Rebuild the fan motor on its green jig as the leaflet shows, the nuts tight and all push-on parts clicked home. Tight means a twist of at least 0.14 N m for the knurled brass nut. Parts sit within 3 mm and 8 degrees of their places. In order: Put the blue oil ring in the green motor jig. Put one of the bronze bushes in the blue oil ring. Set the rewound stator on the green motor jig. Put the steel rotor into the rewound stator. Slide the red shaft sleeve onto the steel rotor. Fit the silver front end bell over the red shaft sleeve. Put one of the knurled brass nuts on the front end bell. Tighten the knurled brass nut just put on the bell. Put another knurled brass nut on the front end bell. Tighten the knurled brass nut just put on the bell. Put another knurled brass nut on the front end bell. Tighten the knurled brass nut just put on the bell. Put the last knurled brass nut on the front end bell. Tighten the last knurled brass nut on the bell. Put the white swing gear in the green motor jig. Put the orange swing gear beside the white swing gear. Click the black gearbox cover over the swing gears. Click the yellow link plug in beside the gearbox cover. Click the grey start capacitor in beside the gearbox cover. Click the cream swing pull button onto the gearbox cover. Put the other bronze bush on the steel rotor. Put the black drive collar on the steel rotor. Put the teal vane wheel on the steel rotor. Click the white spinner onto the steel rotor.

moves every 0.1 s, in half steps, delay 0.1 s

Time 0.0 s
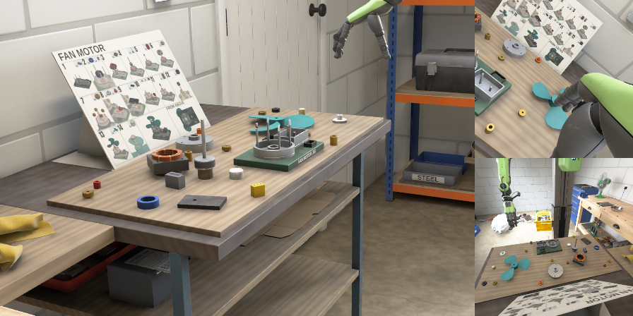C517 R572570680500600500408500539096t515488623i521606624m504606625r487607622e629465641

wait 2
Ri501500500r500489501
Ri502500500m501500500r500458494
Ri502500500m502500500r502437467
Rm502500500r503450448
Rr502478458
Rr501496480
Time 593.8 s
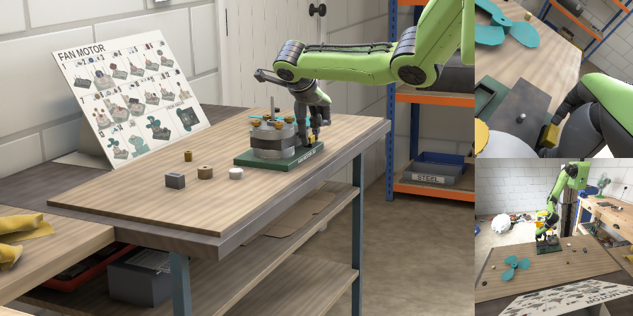C517 R538611650502600501553498585020t515522624i515571625m507543574r490540566e582556582

R498418500501512496500t500492500i500508500
R498406498501508494500
R493410495497492491500
R487420492494478489500
R479434489492470489500
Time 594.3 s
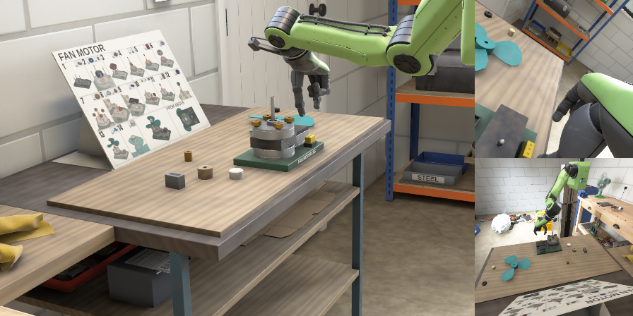C517 R537590650507600500555496584031t515515624i515579625m507543574r490540566e581550586

R474446486494466489500
R470456483495466491500
R468464483495466493500
R466472483497466493500
R464480482497466493500
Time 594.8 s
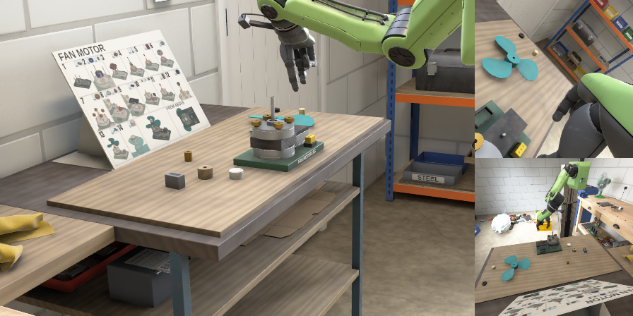C517 R530577646516599499527497596032t515515624i515579625m507543574r490540566e579549587

R463488480497466495500
R461492480497466495500
R461494478499466494500
R461496480499466494500
R461498478499466494500
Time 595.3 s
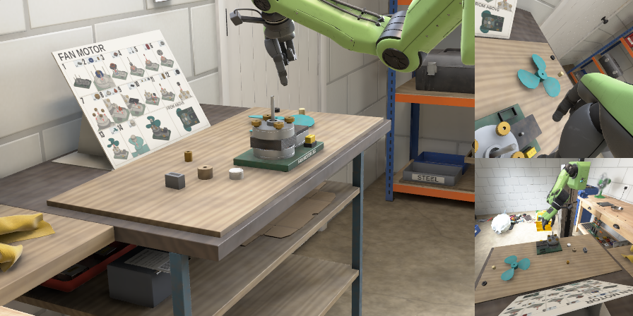C517 R522574641520598502498498600032t515515624i515579625m507543574r490540566e577550585

R461498478501466494500
R461498478501466494500
R461502478501466494500
R463506478503468494500
R469510481503472496500
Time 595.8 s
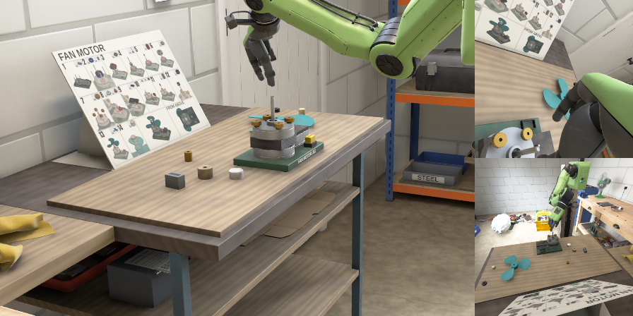C517 R512574636524597509467500594032t515515624i515579625m507543574r490540566e573553582

R481508489503482496500
hold
R498500500500500500500
R498500500
B500500502
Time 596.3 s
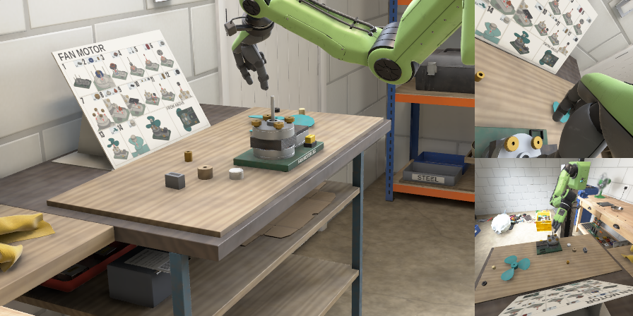C517 R508575634525596514454499589032t515515624i515579625m507543574r490540566e572554580

B500500510
B500500527
R498500498500500500500 B500500545
R497500495 B500500558
R497500495 B500500564
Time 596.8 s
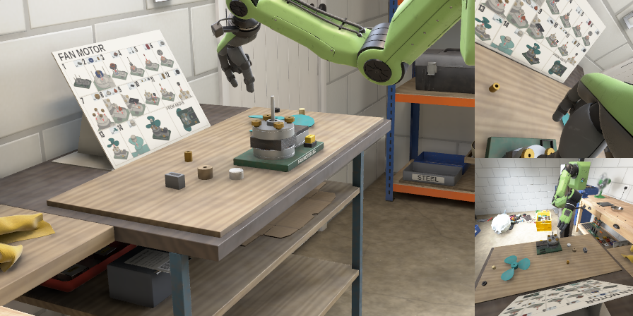C517 R494576625523596515447499584032t515515624i515579625m507543574r490540566e560554576

B500500564
B500500557
B500500544
B500500526
R502500502
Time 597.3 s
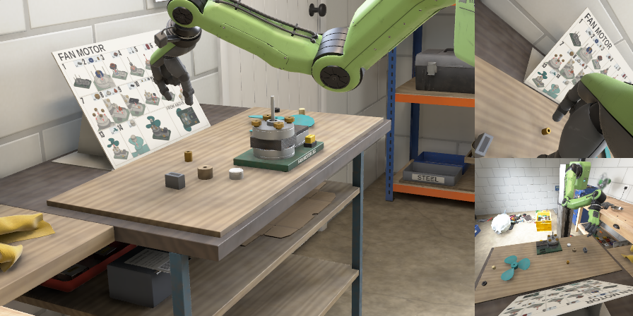C517 R465575599520596520431500572032t515515624i515579625m507543574r490540566e542554566

R503500505
hold
hold
hold
hold
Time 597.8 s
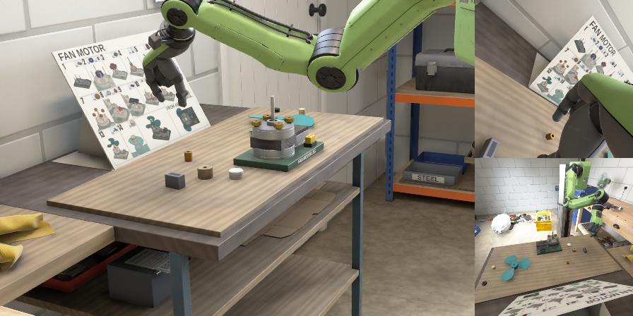C517 R465576599520596520430499572032t515515624i515579625m507543574r490540566e542554566

hold
R500522498500498500500
R499548496500496500500
R499568496498494500500
R500574498500494502500
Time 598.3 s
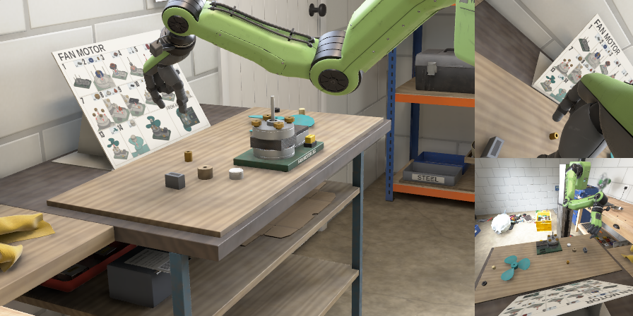C517 R465582599520596520429500570032t515515624i515579625m507543574r490540566e544557565

R500572498500492502500
R500564498500492500500
R500550498498494500500
R500538500500496502500
R500520500
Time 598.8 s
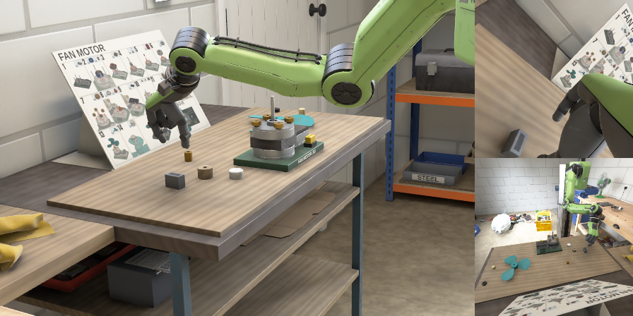C517 R465599598518596520425500566032t515515624i515579625m507543574r490540566e548561563

hold
R500500500500500500500
hold
R498504498
R496524497498496500500
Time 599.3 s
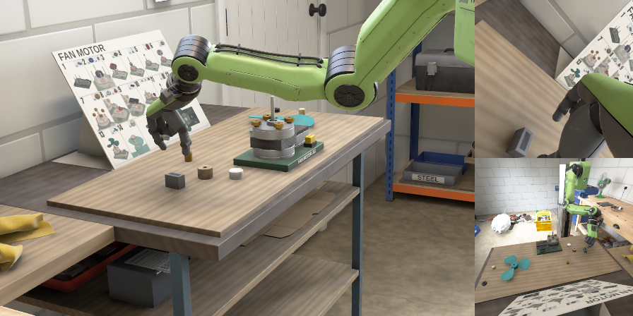C517 R465600599517596521424500566032t515515624i515579625m507543574r490540566e548562563

R496546497498492500500
R498556498498492500500
R500552498498494500500
R500538500500494502500
R500526500
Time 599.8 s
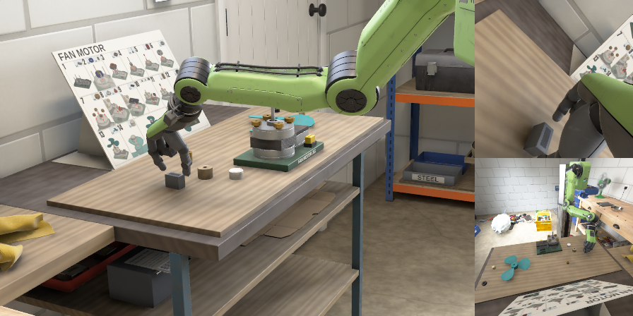C517 R464613598516597520421501561032t515515624i515579625m507543574r490540566e549564560

R500514500500498500500
hold
hold
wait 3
R498500500
hold
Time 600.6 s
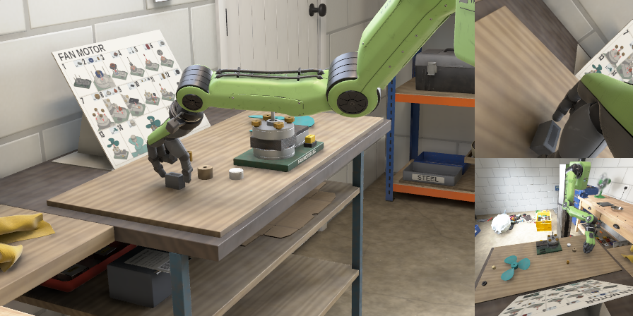C517 R464615598516597520420501560032t515515624i515579625m507543574r490540566e549564560

hold
hold
Rt500506500i500495500
hold
Ri500495500
Rt500504500i500496500
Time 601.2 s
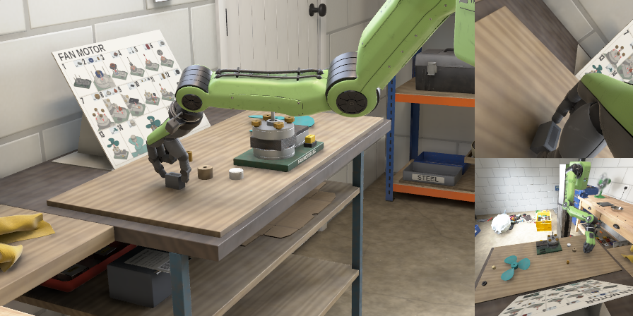C517 R464615598516597520420501560024t515520624i515575625m507543574r490540566e549564560

Ri500496500
Rt500503500i500496500
Rt500503500i500496500
Rt500499500i500501500
Rt500505499i501495499m500500499r500500499
Rt501512498i502488498m500500497r500500497
Rt501516496i502484496
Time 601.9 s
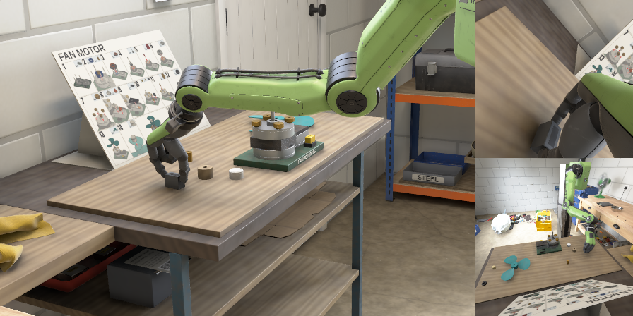C517 R464615598516597520420501560019t515523624i515571625m507543574r490540565e549564560

Rm500500497r500500497
Rt501517496i501484496m500500497r500500497
Rm500500497
Ri502484496m500500497r500500497
Rt501516496m500500497
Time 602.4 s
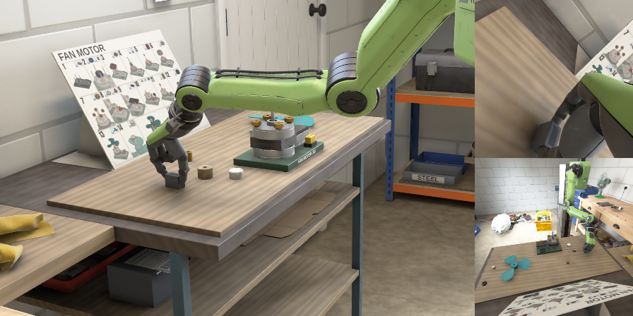C517 R464615598516597520420501560017t515524624i515570625m507543568r490540561e549564560

Rm500500497r500501497
R500486500500502500500
R502462500502506500500m500500497r500501498
R512440502502514500500
R528430504502524502500
